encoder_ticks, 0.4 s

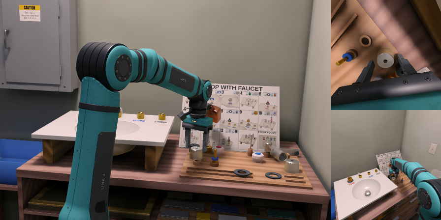R joints 33 6 102 0 72 4, 598 -350 874, 0 0 -100, 61 79 0, 66. Base. Camera -841 -192 1328, 98 -2 -21, -2 -100 3
2424,2112,3214,2048,2866,2097,66,0,0,2048

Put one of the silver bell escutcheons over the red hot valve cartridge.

2424,2115,3227,2048,2849,2098,66,0,0,2048
